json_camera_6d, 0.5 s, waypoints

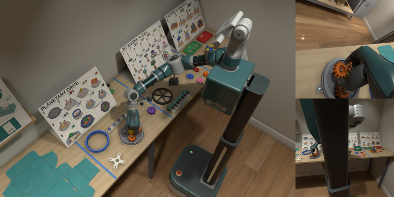R -66 181 1496, 2 62 78, 8 78 -62, 23, tips 15 20 124, 14 72 125, 6 45 65, -10 43 57, -22 41 52. Base. Camera 1351, 0 -61 -79
{"arm": {"position": [-0.066, 0.181, 1.496], "rotation": [0.997, -0.073, 0.038, 0.081, 0.781, -0.619], "gripper": 0.023, "thumb": [0.015, 0.020, 0.124], "index": [0.014, 0.072, 0.125], "middle": [0.006, 0.045, 0.065], "ring": [-0.010, 0.043, 0.057], "little": [-0.022, 0.041, 0.052]}, "base": [0.000, 0.000, 0.000]}

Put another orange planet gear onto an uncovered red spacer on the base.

{"arm": {"position": [-0.066, 0.193, 1.512], "rotation": [0.997, -0.072, 0.038, 0.080, 0.782, -0.619], "gripper": 0.008, "thumb": [0.015, 0.028, 0.123], "index": [0.015, 0.065, 0.124], "middle": [0.006, 0.045, 0.064], "ring": [-0.010, 0.042, 0.056], "little": [-0.021, 0.041, 0.052]}, "base": [0.000, 0.000, 0.000]}
